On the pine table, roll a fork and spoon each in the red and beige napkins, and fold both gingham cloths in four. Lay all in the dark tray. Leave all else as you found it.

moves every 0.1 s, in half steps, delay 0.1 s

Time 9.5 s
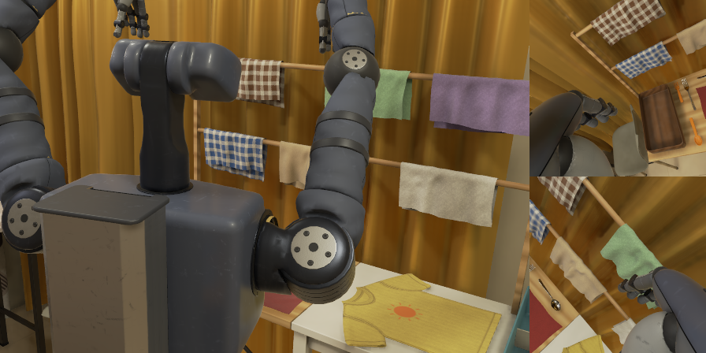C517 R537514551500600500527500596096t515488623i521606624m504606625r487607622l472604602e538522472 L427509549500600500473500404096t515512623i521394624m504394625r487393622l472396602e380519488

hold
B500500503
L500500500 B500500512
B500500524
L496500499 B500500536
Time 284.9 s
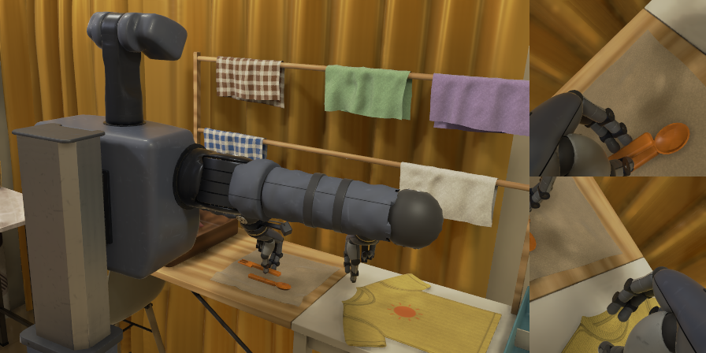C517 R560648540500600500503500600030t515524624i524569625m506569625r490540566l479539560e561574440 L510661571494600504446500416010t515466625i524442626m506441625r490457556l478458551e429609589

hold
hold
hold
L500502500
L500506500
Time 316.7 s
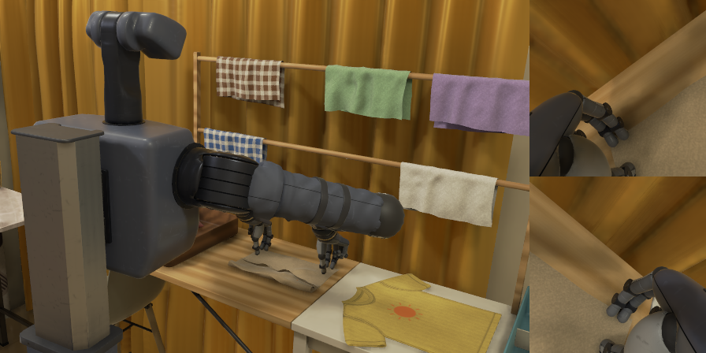C517 R552670592501600501551498586022t515529624i523565625m507566625r490540566l479539559e564595498 L504670621501600502449502414022t515471623i524435625m506434624r490460566l479461559e410614596

Rt501516495i499492498r500500497 Lr500500497
Rt500504499i500498500m500498500r500500497l501501498 Lt500492498r500500497l501499497
Rt500501501i500499501m500499501l500500498 Lt500499500m500501500
Ri500498500m500498500r500500497l500500498 Lt499501501m500500501r500500497
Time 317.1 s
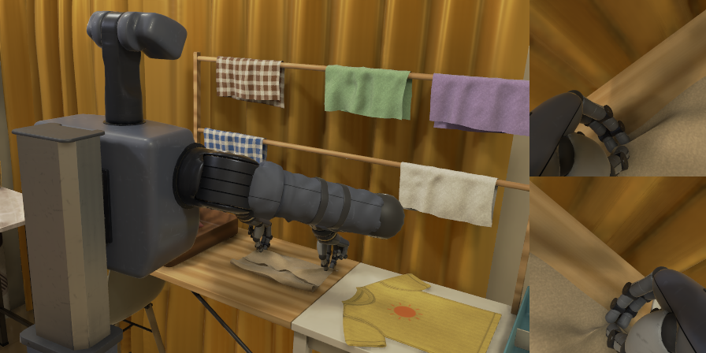C517 R552670592501600501551499586000t516543620i523558623m506560622r490540562l479540556e564595498 L504670621501600502449502414000t517455620i523441623m505441622r490460562l479460555e410614596

Rt500503500i500496500m500497500r500500497l500500498 Li500502500m500501501r500500497l500500498
Rt500506498i499494499m500495499l500501498 Lt500494498i499506499m500505499l500500498
Rt500507498m500495499r499501497l500501498 Lt501492497r500499497l500500498
Rt501510496i499493497m500494498l500501498 Lt501491496i499506498m500505498l500499498
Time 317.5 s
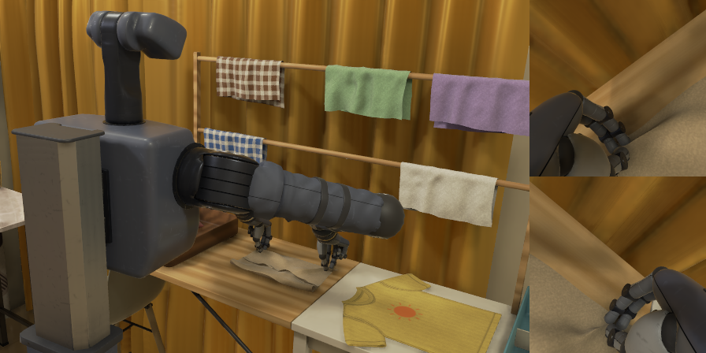C517 R552670592501600501551498586000t516543621i523557624m506557623r491540559l479540553e564595498 L504670621501600502449502414000t516456620i523443624m506443623r490460559l479460553e410614596

Rt501511496i499492497m500494498 Lt501490496i499507498m500505498
Rr500501499l500501499 Lr499499499
Rl500501499 Ll500499499
Rt501512495i499491497m500494497r500501499 Lr499499499
Rr500501499 L501502502498500501500t501489496r500498499
hold
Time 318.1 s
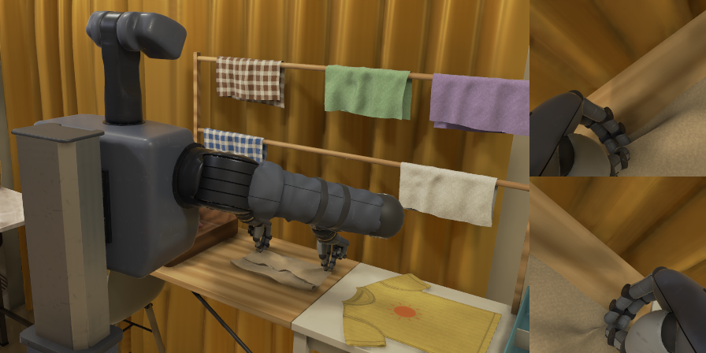C517 R552670592501600501551498586000t516543621i524556624m506556623r490542556l478542551e564595498 L504670621501600502449502414000t516456621i523443624m506444623r490458556l478458551e410614596

Rm499494498 Lm500505498
Li499508498
hold
Rm500494497
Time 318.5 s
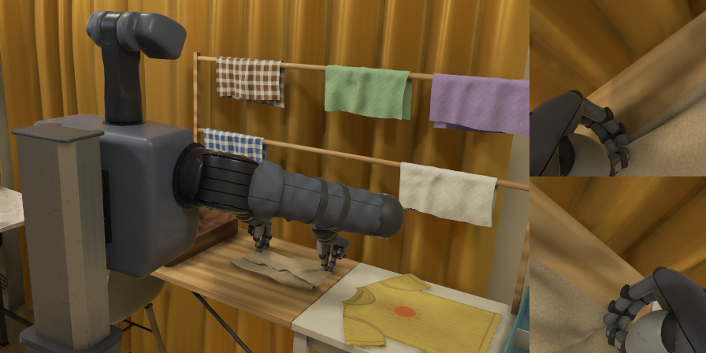C517 R552670592501600501551498586000t516544621i524554624m506555623r490542556l478542551e564595498 L504670621501600501449502414000t516456621i523443625m506444623r490457556l478458551e410614596

Rt502512495 Lt501488495i499509497m500506498
hold
R500502500 L499502498500500500500
R499498498502500499500 L499498496t501487495
R498492494 L496492495502500499500
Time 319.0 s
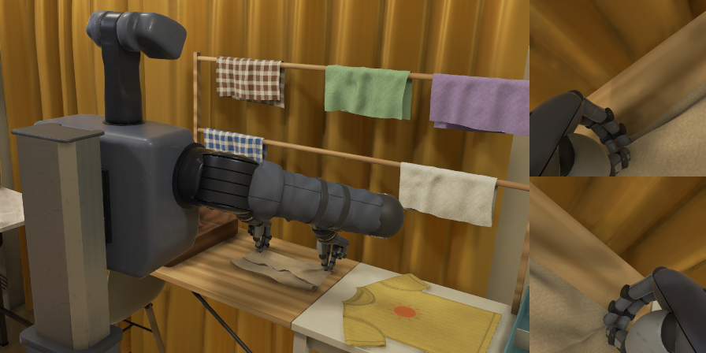C517 R552670592501600501551498586000t516544621i524554624m507555623r490542556l478542551e564595498 L504670621501600502449502414000t517456621i523443625m506445623r490457556l478458551e410614596

R498488492504500499500i498493498 L496486495504500499500
R496484493m499495498 L494484493504500499500m499506497
R493482490503500497500 L493480492503500497500i498510496
R493480490503500497500t502508497i498493497r500501500 L493480492503500497500
